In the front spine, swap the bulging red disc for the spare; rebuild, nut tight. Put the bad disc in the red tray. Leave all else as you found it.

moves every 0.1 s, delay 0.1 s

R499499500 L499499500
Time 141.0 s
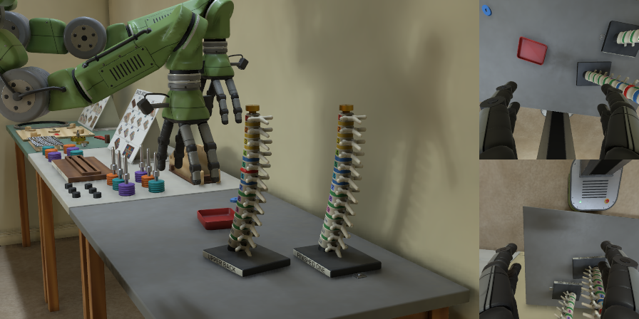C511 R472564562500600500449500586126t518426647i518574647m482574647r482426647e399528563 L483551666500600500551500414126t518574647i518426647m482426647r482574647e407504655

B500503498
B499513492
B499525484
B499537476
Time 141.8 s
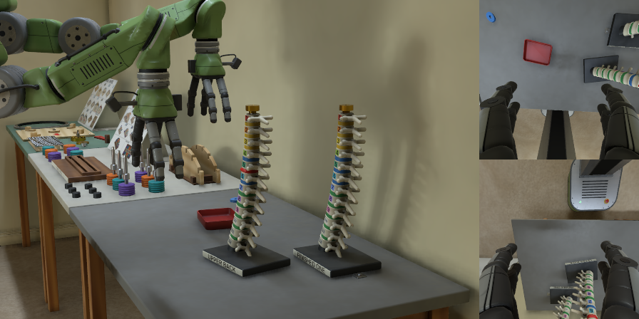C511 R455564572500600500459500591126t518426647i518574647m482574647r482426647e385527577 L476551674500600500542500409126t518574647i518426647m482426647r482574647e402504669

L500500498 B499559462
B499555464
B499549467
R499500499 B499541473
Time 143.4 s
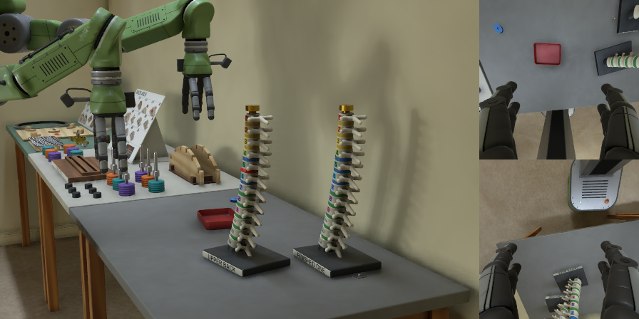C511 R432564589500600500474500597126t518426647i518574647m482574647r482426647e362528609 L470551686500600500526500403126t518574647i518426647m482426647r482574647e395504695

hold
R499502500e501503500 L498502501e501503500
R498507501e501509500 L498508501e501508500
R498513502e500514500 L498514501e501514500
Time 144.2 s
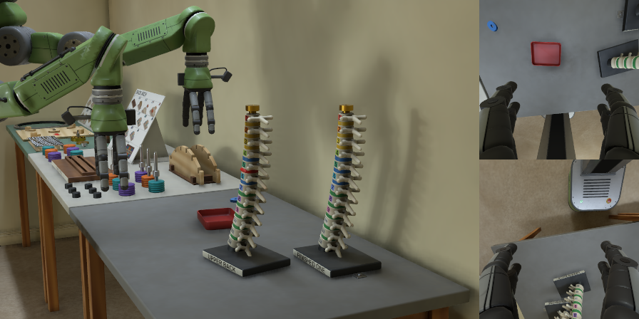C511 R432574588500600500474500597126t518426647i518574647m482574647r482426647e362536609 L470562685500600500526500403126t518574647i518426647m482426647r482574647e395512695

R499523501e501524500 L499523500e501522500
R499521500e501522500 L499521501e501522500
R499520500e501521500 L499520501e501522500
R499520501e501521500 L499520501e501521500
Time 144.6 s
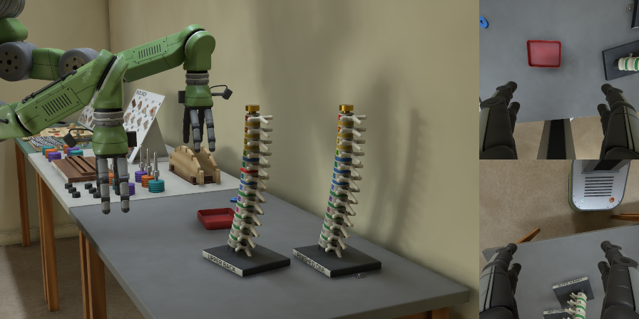C511 R432585588500600500474500597126t518426647i518574647m482574647r482426647e362547609 L470572685500600500526500403126t518574647i518426647m482426647r482574647e395522695

R499520501e501522500 L499521500e500521500
R499520500e501522500 L499521500e500521500
R499520500e501521500 L499520500e501521500
R499520501e501521500 L498519501e501521500
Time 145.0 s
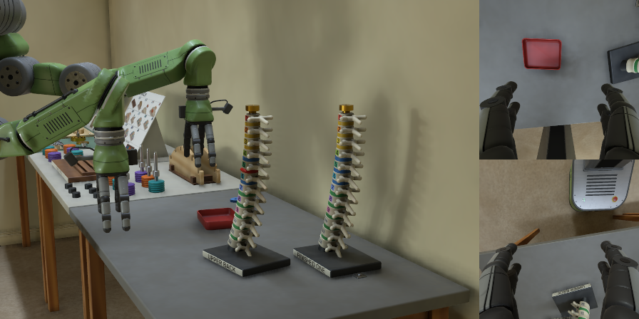C511 R432594588500600500474500597126t518426647i518574647m482574647r482426647e362556609 L470582685500600500526500403126t518574647i518426647m482426647r482574647e395532695

R499521501e500521500 L498520501e500521500
R499520500e501520500 L499520501e501521500
R499519500e501520500 L499519500e501520500
R499518500e501520500 L499518500e501519500
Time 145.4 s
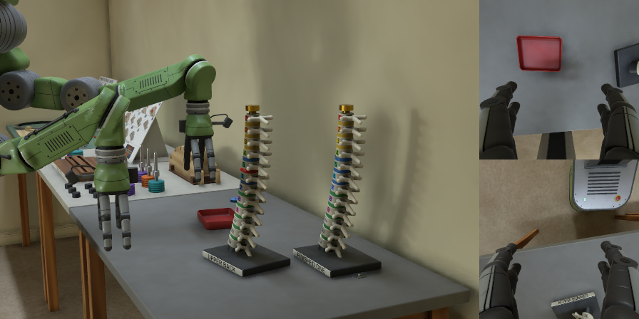C511 R432603588500600500474500597126t518426647i518574647m482574647r482426647e362565609 L470591685500600500526500403126t518574647i518426647m482426647r482574647e395541695

R499519501e500520500 L499520500e501520500
R499519501e500520500 L499519501e501519500
R499516500e501518500 L499515501e501518500
R499511500e502514499 L499510500e502515499
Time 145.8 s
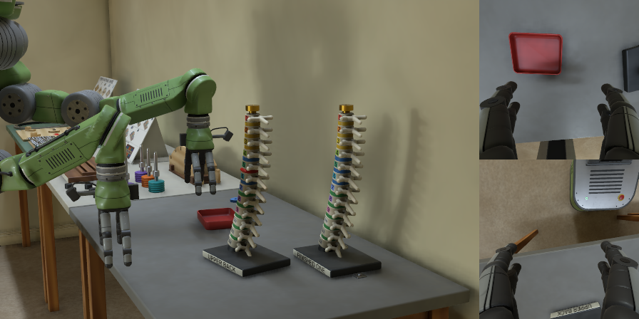C511 R432612588500600500474500597126t518426647i518574647m482574647r482426647e362574609 L470599685500600500526500403126t518574647i518426647m482426647r482574647e395550695

Re501507500 L499505500e501508500
R499501500e501502499 Le501502500
hold
hold
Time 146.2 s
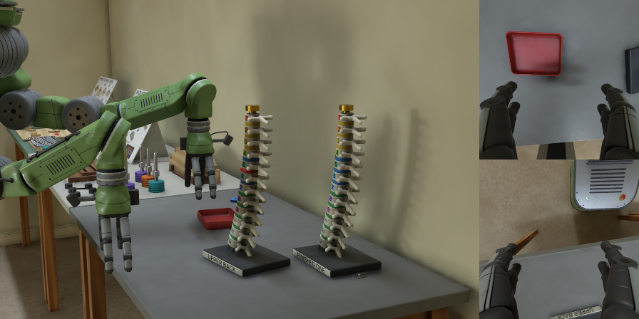C511 R432614588500600500474500597126t518426647i518574647m482574647r482426647e362578609 L470601685500600500526500403126t518574647i518426647m482426647r482574647e395554695

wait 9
L499500501t500499500i500501500m500501500r500499500
L501500503499498499500t500494500i500506500m500506500r500494500
L503501507498496499500t500488500i500512500m500512500r500488500
L506501513497493498500t500489500i500512500m500512500r500488500
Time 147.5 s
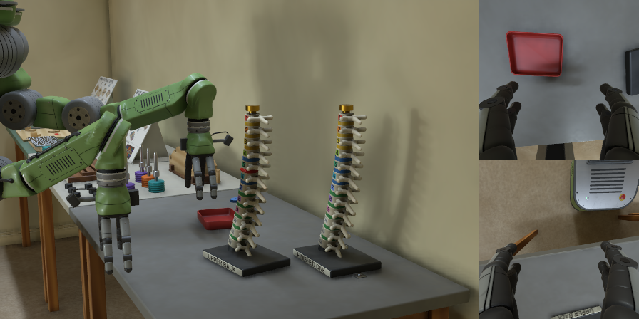C511 R432614588500600500474500597126t518426647i518574647m482574647r482426647e362578609 L471602686500600499528499404124t518570647i518430647m482430647r482570647e395554696

L510502519496490497500t500491500i500511500m500511500r500489500
L514503525494486496500t500494500i500511500m500511500r500489500
L517503529493484496500t500495500i500511500m500511500r500489500
L517503530493483495500t500495500i500511500m500511500r500489500
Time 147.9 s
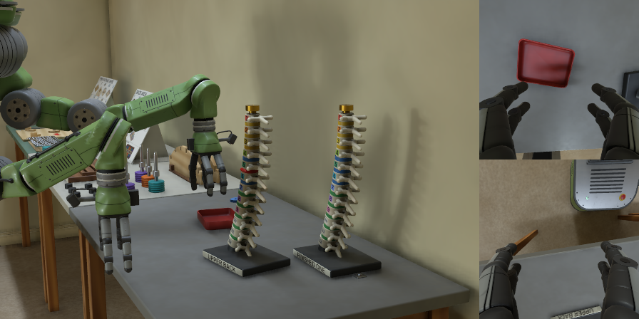C511 R432614588500600500474500597126t518426647i518574647m482574647r482426647e362578609 L476603695505600492544491411097t518558647i518445647m482445647r482555647e397556700

L516502530494482495500t500493500i500511497m500511497r500489497
L515502530495481495500t500492500i500511493m500511493r500489493
L515502530496481495500t500491500i500512487m500512487r500488487
L515503530498481495500t500491497i500512487m500512487r500488487
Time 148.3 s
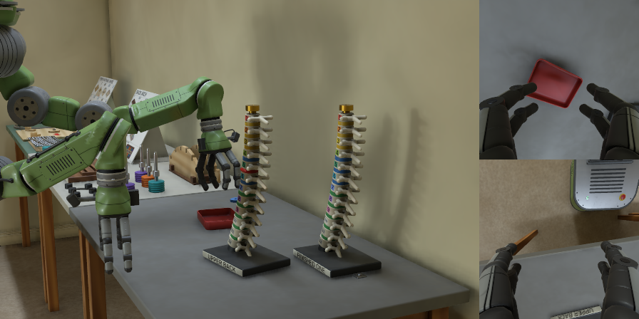C511 R432614588500600500474500597126t518426647i518574647m482574647r482426647e362578609 L484604708515598487566480427073t518549647i518460642m482460642r482540642e399558708

L514505530501481496500t500491493i500505493m500505493r500495493
L513507530506482497500t500491490i500504496m500504496r500496496
L512509529510483497500t500490487i500503498m500503498r500497498
L510510528515485497500t500489493
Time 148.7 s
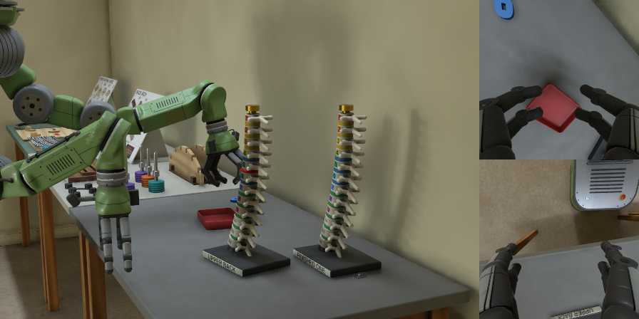C511 R432614588500600500474500597126t518426647i518574647m482574647r482426647e362578609 L490607722522597496582479447052t518537639i518469632m482469632r482531632e401559712

L508510528520488498500t500487497i500517492m500517492r500483492
L506508528523491497500t500503501i500501500m500501500r500499500
L505505528524493496500t500503497i500497501m500497501r500503501
L503504529524495495500t500503497
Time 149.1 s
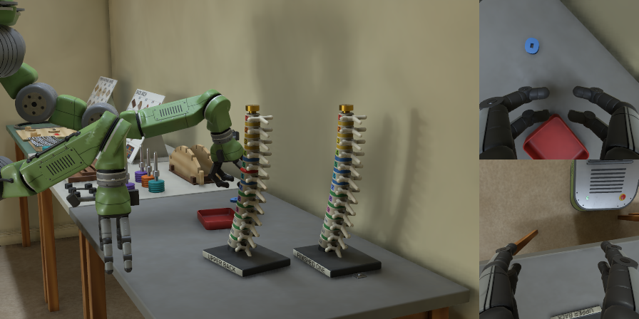C511 R432614588500600500474500597126t518426647i518574647m482574647r482426647e362578609 L494611735524593528590489458036t518529634i518477629m482477629r482523629e402560710

L503503531524497495500t500498497
L502503532522499495500
L502502532521501494500t500499500
L500505533519503494500
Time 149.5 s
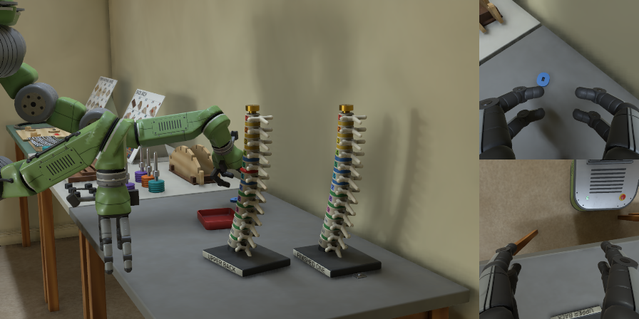C511 R432614588500600500474500597126t518426647i518574647m482574647r482426647e362578609 L496612750528577557591496459042t518529630i518471630m482471630r482529630e401563708

L499506533517504494500
L497508530515504494500
L497509527513505495500
L497508522510505496500
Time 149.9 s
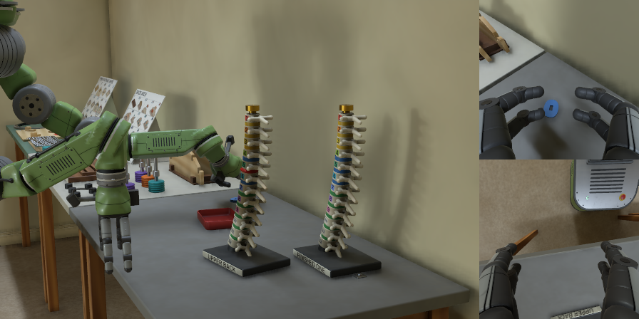C511 R432614588500600500474500597126t518426647i518574647m482574647r482426647e362578609 L496615764537559571589499454041t518529631i518471630m482471630r482529630e397569709

L496507516507504496500
L497504510505503497500
L498502506503502499500
L498501503
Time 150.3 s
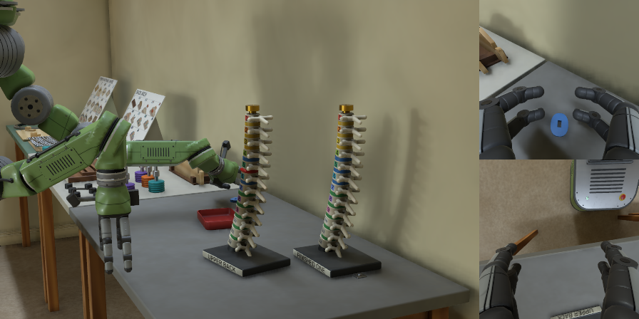C511 R432614588500600500474500597126t518426647i518574647m482574647r482426647e362578609 L495617771544551574586500449041t518529631i518471630m482471630r482529630e393573711

hold
hold
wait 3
L498498500
hold
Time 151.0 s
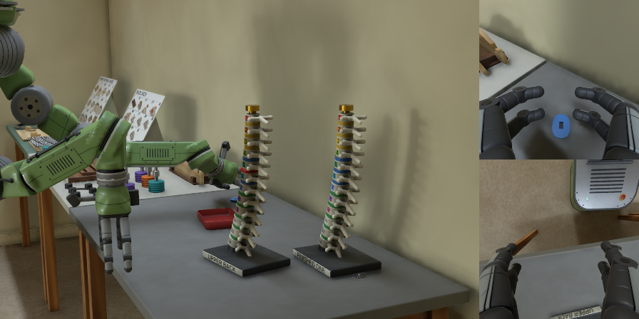C511 R432614588500600500474500597126t518426647i518574647m482574647r482426647e362578609 L495618771544550574586500449041t518529631i518471630m482471630r482529630e392574711

hold
hold
L500503497501502499500
L499508494501504499500
L499514494500504500500
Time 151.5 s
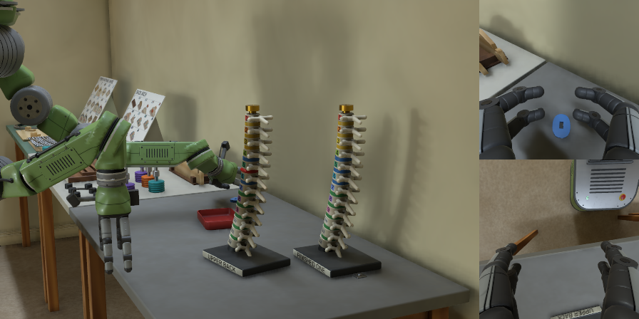C511 R432614588500600500474500597126t518426647i518574647m482574647r482426647e362578609 L495618770545550574585500448041t518529631i518471630m482471630r482529630e391574711

L499515495500504500500
L499513497
L499509499
L499503500
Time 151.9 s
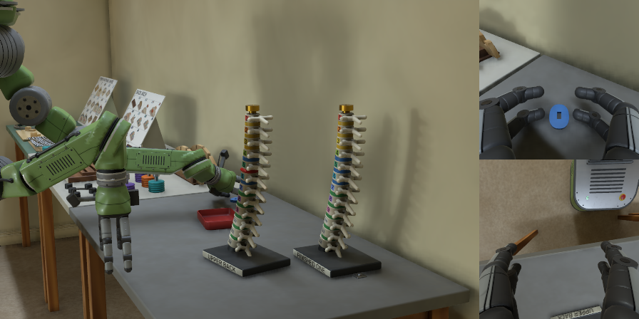C511 R432614588500600500474500597126t518426647i518574647m482574647r482426647e362578609 L495624768549550572583500444041t518529631i518471630m482471630r482529630e390576711

hold
hold
hold
L499500500t500497500i500503500m500503500r500497500
Lt500491500i500508500m500508500r500492500
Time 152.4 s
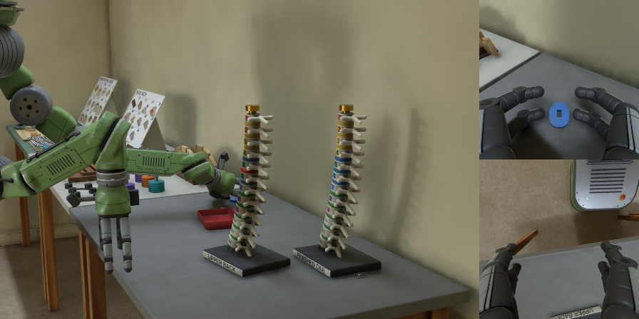C511 R432614588500600500474500597126t518426647i518574647m482574647r482426647e362578609 L495625768549550572583500444041t518529631i518471630m482471630r482529630e390576711

L500500500t500488500i500512500m500512500r500488500
Li500512500m500512500r500488500
L499499500t500494500i500505500m500499500r500501500
Lt500499500i500502500m500502499r500498499
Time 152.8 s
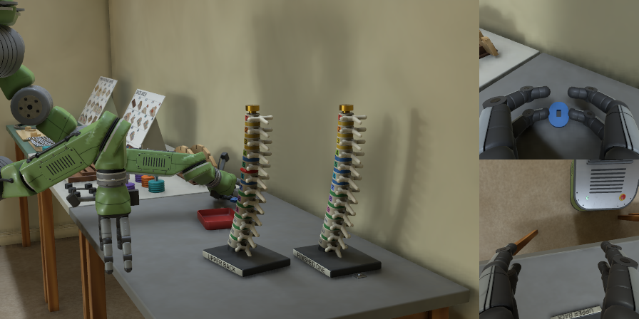C511 R432614588500600500474500597126t518426647i518574647m482574647r482426647e362578609 L495626768549550572583500444020t518518631i518482631m482479632r482521632e391576711

Lt500506499i500501499m500505497r500494497
Lt500504498i500505497m500510496r500490496
Lt500500497i500509495m500513494r500487494
L499499500500501500500
